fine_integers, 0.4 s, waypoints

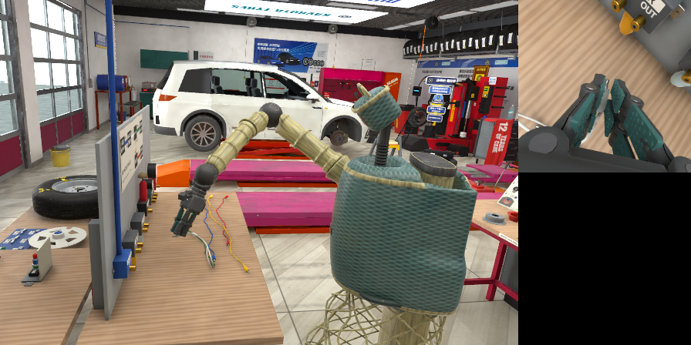R 772 118 138, 34 33 -88, 71 -70 1, 12. Base. Camera 355 1367 725, 10 -96 -26, -99 -12 6
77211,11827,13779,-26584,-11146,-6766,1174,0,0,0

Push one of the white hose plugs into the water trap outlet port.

82165,1334,13525,-28941,-6298,-7384,16,8,0,1
